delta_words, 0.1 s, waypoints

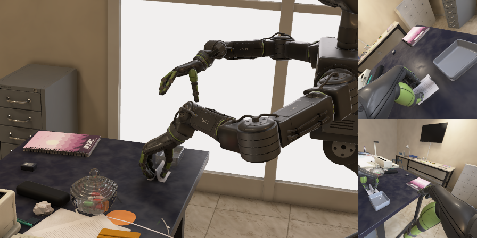R 30 618 1904, -12 83 -54, -94 -27 -20, 96, tips 15 -12 123, 21 106 124, 4 106 125, -13 107 122, -28 104 102. L -30 740 1552, 0 100 0, 94 0 -34, 13, tips 15 -32 125, 21 -60 125, 4 -59 125, -13 -59 122, -28 -61 109. Camera 756, 1 35 94, 100 -4 0

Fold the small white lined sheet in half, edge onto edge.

R right 0 L right 1 up 3 near 1 tipleft 1 close 7t500495500i500504500m500502500r500502500l501502500
